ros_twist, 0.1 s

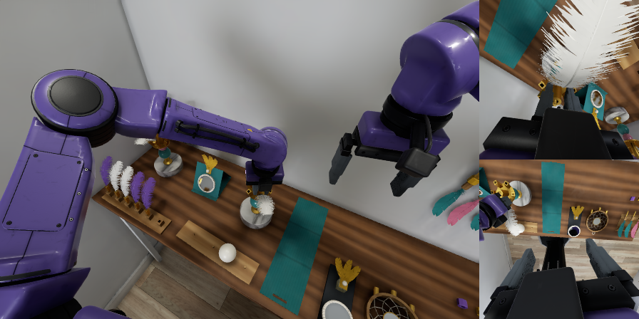R 402 -139 447, 0 0 -100, 0 -100 0, 94. L 504 48 216, 15 4 -99, -28 96 0, 23. Base. Camera 128 19 741, 66 17 -73, 24 -97 0

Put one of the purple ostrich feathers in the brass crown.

right_twist: {linear: {x: 0.000, y: 0.000, z: 0.000}, angular: {x: 0.00, y: 0.00, z: 0.00}}
right_gripper: {position: 0.094}
left_twist: {linear: {x: -0.037, y: 0.085, z: 0.082}, angular: {x: -0.02, y: 0.08, z: 0.48}}
left_gripper: {position: 0.024}
cmd_vel: {linear: {x: 0.000, y: 0.000}, angular: {z: 0.00}}
